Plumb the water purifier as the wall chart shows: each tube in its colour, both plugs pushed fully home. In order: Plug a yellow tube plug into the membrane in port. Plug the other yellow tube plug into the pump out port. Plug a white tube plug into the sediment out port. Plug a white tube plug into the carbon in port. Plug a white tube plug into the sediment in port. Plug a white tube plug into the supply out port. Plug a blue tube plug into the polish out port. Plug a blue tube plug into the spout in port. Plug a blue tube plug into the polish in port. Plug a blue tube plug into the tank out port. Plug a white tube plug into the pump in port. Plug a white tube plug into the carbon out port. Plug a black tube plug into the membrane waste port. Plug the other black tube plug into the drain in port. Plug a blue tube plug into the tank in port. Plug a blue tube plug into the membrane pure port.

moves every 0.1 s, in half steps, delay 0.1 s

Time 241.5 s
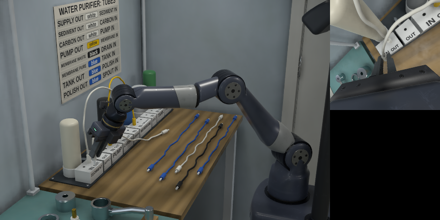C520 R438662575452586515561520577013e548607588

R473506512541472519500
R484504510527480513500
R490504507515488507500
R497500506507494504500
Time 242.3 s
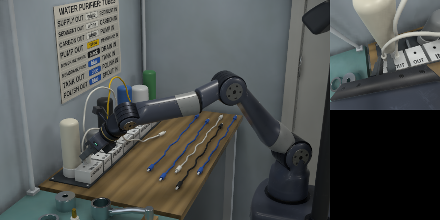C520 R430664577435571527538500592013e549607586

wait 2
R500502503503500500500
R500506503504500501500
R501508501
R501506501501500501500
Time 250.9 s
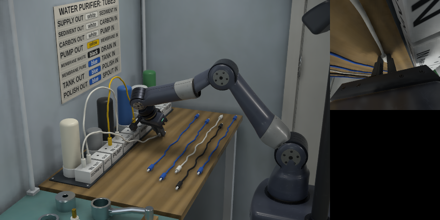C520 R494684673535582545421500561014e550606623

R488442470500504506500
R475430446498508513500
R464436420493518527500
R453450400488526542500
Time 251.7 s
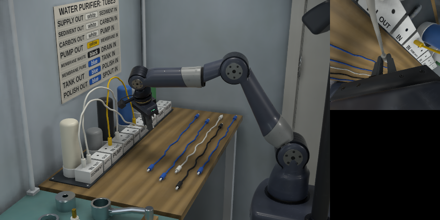C520 R480665643508595530444479580014e559596613

R442484383482538562500
R440484388482538562500
R433488392482538562500
R426490399484538563500
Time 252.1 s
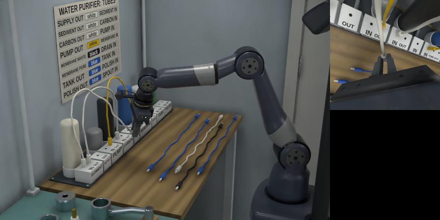C520 R469662621475594522477472593014e568590605

R415498418485538562500
R409506444484536561500
R420512472485532556500
R439512492488528548500
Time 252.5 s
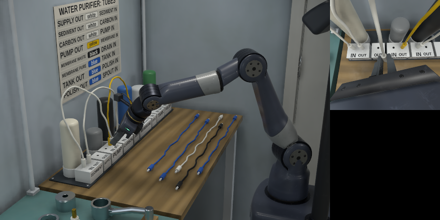C520 R449661600439575525520485597014e566592598

R459510504491520534500
R474508505494510523500
R489502506497504511500
R497500503
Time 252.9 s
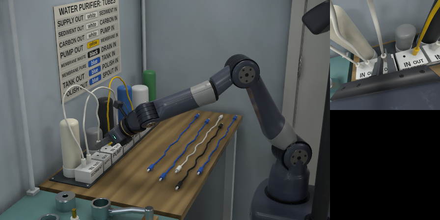C520 R439663599426560531537498593013e560596596

hold
R501500501
hold
hold
hold
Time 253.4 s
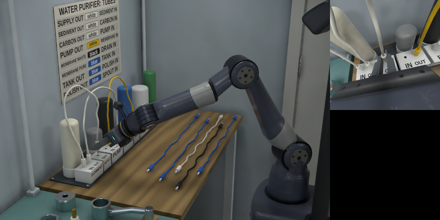C520 R438664599424558531538500592013e560596595

hold
R500502503501500501500
R501508504
R501510504
R501508501
R501506501
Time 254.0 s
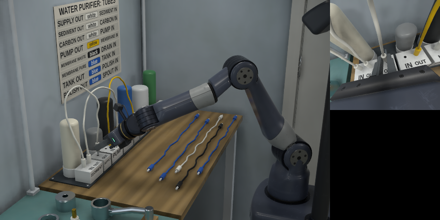C520 R438665600424557531538500592013e559596595

R501506501
R501508501
R504510501
R504508501500500500500
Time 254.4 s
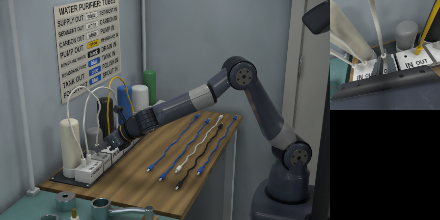C520 R438667600424557531538500593014e558597595

hold
hold
hold
R501514501
R501524501
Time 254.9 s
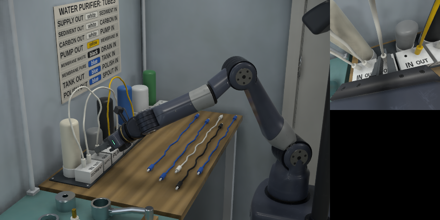C520 R438667600423556531538500593014e558597595

R501526501
R500530503
R500530503
R500520503
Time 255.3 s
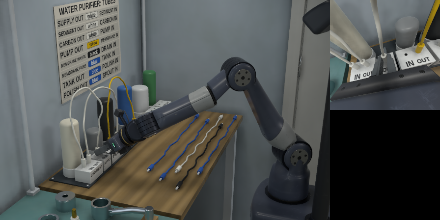C520 R438670600423555532538500593014e557598595

R501508501
R501498501
R501496501
hold
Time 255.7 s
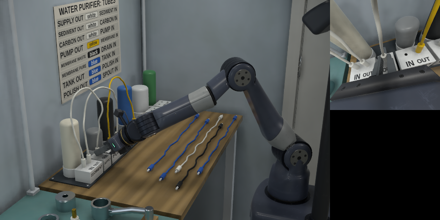C520 R438670600423556531538500592013e557598595

hold
hold
R501500501
R501508501
R501520501
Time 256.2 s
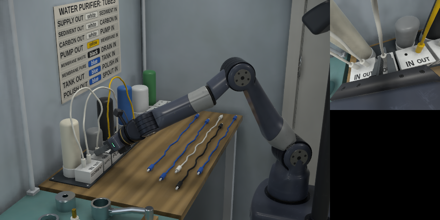C520 R438670600424557531538500592013e557598595

R501530501
R500532503
R500530503
R501514501
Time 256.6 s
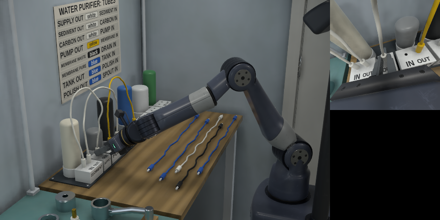C520 R438670600422554532538500592013e557598595

R501500501
R501496501
hold
hold
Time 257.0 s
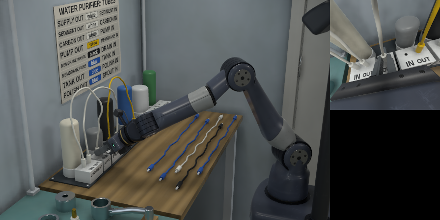C520 R438670600424557531538500592013e557598595

R503496500500500500513
hold
hold
hold
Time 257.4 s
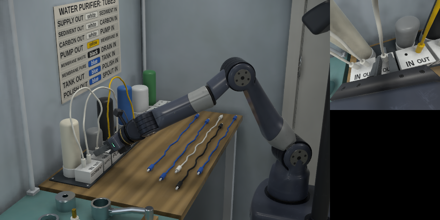C520 R438670600424557531538500592020e557598595

hold
hold
R517494497
R534488492
R564476491
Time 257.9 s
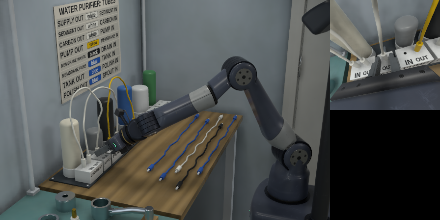C520 R440669599424557531538500592026e558597595

R592470494501498496500
R609472517506490486500
R613478544510484476500
R601486572515480466500
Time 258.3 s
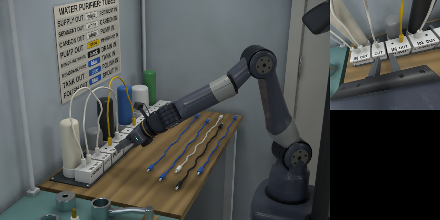C520 R457664599425559530535496594026e574588597

R590492589516476459500
R577498601517474458500
R571502612519474456500
R568504615517472455500
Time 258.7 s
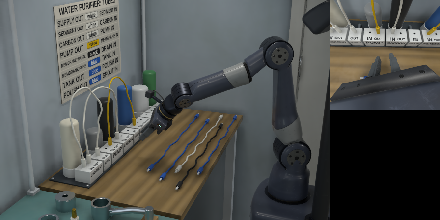C520 R476662617439575526515478596026e589582604

R567504614517472455500
R567504617517474455500
R565504615519474456500
R564502614519472456500
